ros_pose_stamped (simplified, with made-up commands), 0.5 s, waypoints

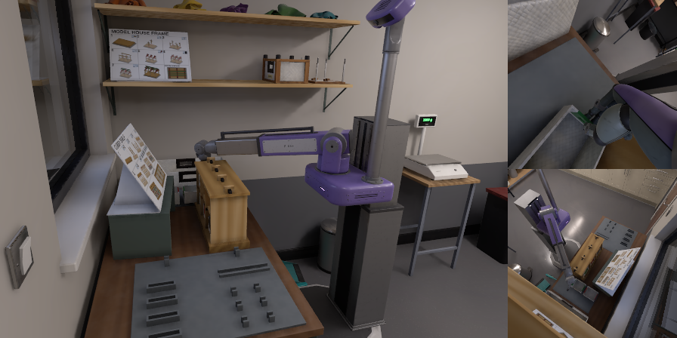R 570 -404 74, 38 13 -91, -92 -5 -39, 0, tips 15 39 122, 24 54 121, 5 54 123, -8 29 69, -16 30 59. Base. Camera 815 1324 757, -27 -91 -31, -96 27 3
pose: {position: {x: 0.5699, y: -0.4042, z: 0.0739}, orientation: {x: -0.717, y: 0.666, z: -0.099, w: 0.181}}
gripper: {position: 0.0002}
thumb: {thumb_x: 0.0151, thumb_y: 0.0387, thumb_z: 0.1217}
index: {index_x: 0.0237, index_y: 0.0541, index_z: 0.1210}
middle: {middle_x: 0.0055, middle_y: 0.0537, middle_z: 0.1227}
ring: {ring_x: -0.0083, ring_y: 0.0286, ring_z: 0.0690}
little: {little_x: -0.0162, little_y: 0.0297, little_z: 0.0594}
base: {forward: 0.0000, left: 0.0000, turn_left: 0.000}

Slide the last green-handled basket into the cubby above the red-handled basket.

pose: {position: {x: 0.5343, y: -0.4255, z: 0.1064}, orientation: {x: -0.717, y: 0.666, z: -0.100, w: 0.182}}
gripper: {position: 0.0000}
thumb: {thumb_x: 0.0172, thumb_y: 0.0562, thumb_z: 0.1139}
index: {index_x: 0.0222, index_y: 0.0471, index_z: 0.1192}
middle: {middle_x: 0.0052, middle_y: 0.0452, middle_z: 0.1187}
ring: {ring_x: -0.0083, ring_y: 0.0283, ring_z: 0.0641}
little: {little_x: -0.0163, little_y: 0.0307, little_z: 0.0580}
